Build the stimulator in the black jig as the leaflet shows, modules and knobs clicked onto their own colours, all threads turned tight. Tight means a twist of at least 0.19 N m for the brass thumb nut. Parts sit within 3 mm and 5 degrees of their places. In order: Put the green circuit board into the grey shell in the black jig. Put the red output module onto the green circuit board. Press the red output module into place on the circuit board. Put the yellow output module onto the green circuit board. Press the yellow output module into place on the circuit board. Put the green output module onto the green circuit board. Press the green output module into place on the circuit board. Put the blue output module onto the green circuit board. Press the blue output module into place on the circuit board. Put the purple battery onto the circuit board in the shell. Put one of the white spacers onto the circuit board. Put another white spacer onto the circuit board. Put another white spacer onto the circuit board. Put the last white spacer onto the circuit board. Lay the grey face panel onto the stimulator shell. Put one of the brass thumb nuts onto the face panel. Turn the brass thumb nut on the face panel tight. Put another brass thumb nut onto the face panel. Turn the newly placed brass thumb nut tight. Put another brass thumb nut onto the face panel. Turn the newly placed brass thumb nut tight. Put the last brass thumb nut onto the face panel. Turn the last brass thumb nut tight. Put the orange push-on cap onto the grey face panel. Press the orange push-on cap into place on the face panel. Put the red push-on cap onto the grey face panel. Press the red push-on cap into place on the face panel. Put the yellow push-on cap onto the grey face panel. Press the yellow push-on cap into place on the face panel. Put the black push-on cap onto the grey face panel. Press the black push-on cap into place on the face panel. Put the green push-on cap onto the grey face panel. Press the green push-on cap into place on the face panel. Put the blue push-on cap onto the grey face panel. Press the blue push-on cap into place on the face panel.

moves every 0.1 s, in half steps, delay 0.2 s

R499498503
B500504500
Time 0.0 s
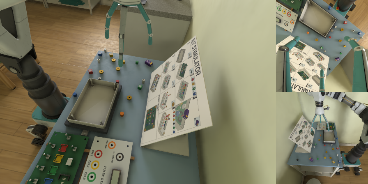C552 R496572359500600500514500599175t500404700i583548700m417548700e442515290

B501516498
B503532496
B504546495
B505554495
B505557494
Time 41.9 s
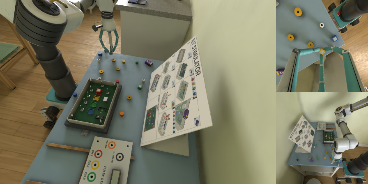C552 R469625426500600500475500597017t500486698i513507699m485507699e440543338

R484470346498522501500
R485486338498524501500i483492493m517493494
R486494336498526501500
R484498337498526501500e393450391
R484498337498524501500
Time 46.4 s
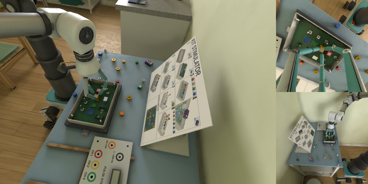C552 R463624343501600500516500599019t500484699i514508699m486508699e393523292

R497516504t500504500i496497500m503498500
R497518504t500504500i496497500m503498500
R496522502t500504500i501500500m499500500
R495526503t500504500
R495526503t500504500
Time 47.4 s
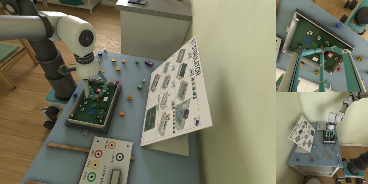C552 R463627342501600499516501599013t500493698i513508700m487508699e393523292

R497512508t500487502i503501500m497501501
R497498504t500485502
R502480504t500482502i504502500m496502500
R509456504503502501500t500489500i505503500m494504500
R532444517500506500500t500497500m495503500
R568450534500510500500t500501500m497502500
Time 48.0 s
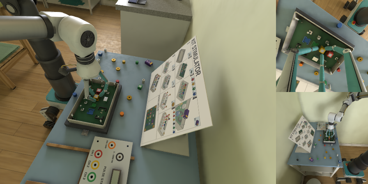C552 R464625343500600500516500599032t500475700i518510699m482510699e393522292

R604464551500512500500t500503500
R627480562500514500500m501500500
R637490566500518500500e619524566
R637494568500518500500
R637498568500518500500
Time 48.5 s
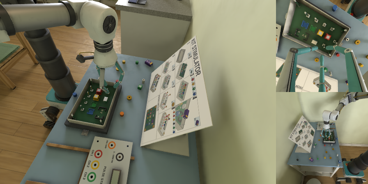C552 R484618352500600500525500597035t500476700i521512700m479512700e411526300

R635502567499518498500
R620514561499516498500
R596532549499512498500
R565546533499510498500
R534550518
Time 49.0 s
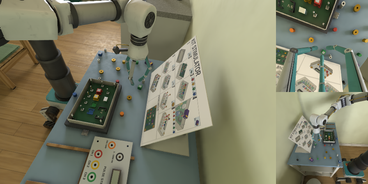C552 R510620365499600501536500593035t500476700i521512700m480512700e433530318

R514538509
R502522504
hold
hold
hold
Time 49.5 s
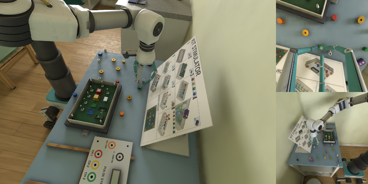C552 R515628367500600500539500592035t500476700i521512700m480512700e436534324

hold
R496510500500504500500
R492522497
R492530497500504500500
R496528500
R498518501
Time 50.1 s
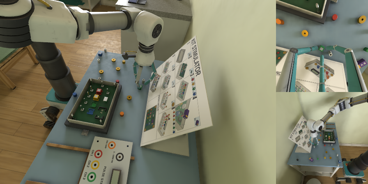C552 R514631366500600500540500592035t500476700i521512700m480512700e435536324

R499510503
hold
Rt500503500i497499500m503498500
Rt500505500i496498500m504497500
Rt500505500i496498500m504497500
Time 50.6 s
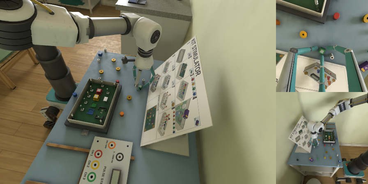C552 R514634366500600500541500591035t500476700i521512700m480512700e435537325

Rt500505500i496497500m505498500
Rt500505500i496497500m504498500
Rt500503499i497498499m503498499
Rt500506498i491496497m509495497
Rt500510496i485492494m515492494
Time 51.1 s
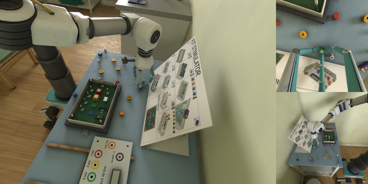C552 R514634366500600500541500591021t500484700i516508700m485508700e435537325

Rt500512495i483491493m517491493
Rt500511496
hold
Rt500509497
Rm517492493
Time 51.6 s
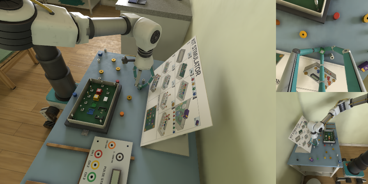C552 R514634366500600500541500591017t500486698i514508699m486507699e435537325

hold
hold
R496472500e502484490
R489446497500496500500e496472475
R463420481499492498500e476458445
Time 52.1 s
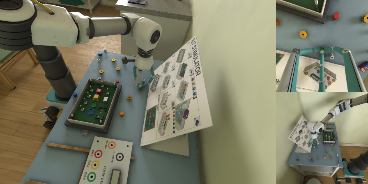C552 R514633366500600500541500591017t500486698i514507699m487507699e435536325

R430412462498488501500
R396428440500486500500
R373450427500484500500
R360476420501482502500
R357488417501480502500
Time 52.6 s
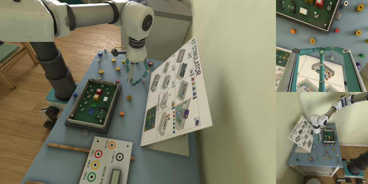C552 R500619357501600500533500594017t500486698i514507699m487507699e423528309

R357498417499482503500
R360502420498482501500
R372512429499486503500
R392520442501488502500
R425532460501492502500
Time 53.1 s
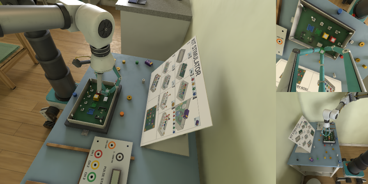C552 R472619340501600500521500598017t500486698i514507699m487507699e397521292

R456536476500494500500i483492494m517493494
R479526491
hold
hold
hold
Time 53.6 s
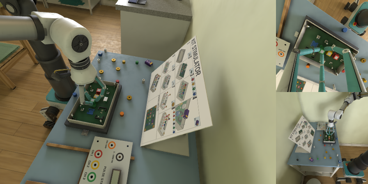C552 R462625334501600500517500599017t500486698i514507699m487508699e388520290

R499498503
Ri482493493
R499500503500502500500
R500506500504504500500
R499510498506506499500
R499512498
R498512501
